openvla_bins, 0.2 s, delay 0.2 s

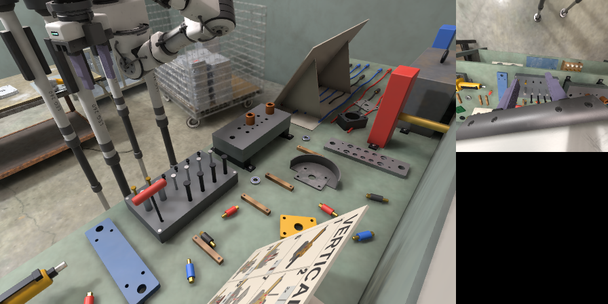R -289 -166 572, 5 79 62, 41 -58 70, 53. Base. Camera 1343, -5 -78 -62

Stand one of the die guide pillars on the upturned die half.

163 119 139 127 108 112 101 128 128 128
